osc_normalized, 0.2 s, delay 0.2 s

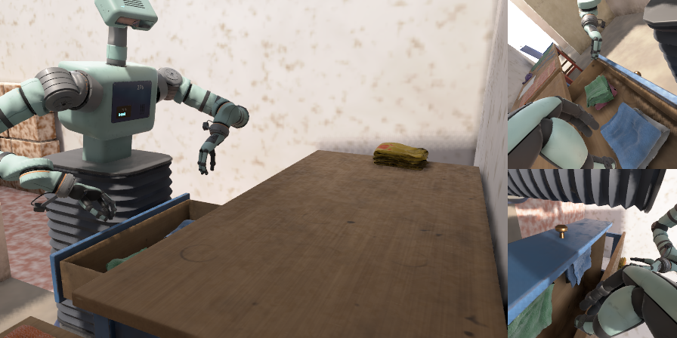R 284 -319 819, 77 -1 -64, 1 100 0, 7, tips 13 27 105, 18 47 106, 3 47 106. L 388 19 882, 0 0 -100, -3 100 0, 39, tips 13 -14 105, 18 -65 106, 4 -65 105. Base. Camera 1065 -1082 1214, -41 88 -25, 90 43 1

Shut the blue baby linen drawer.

[-0.122, 0.030, -0.076, 0.004, -0.182, 0.010, 1.00, 0.000, 0.017, 0.000, 0.000, 0.000, 0.000, 0.000, 0.000, 0.000, -0.001, 0.003, 0.000, 0.000, 0.000, 0.000, 0.05, 0.000, 0.000, 0.000, 0.000, 0.000, 0.000, 0.000, 0.000, 0.000, 0.000, 0.000, 0.000]
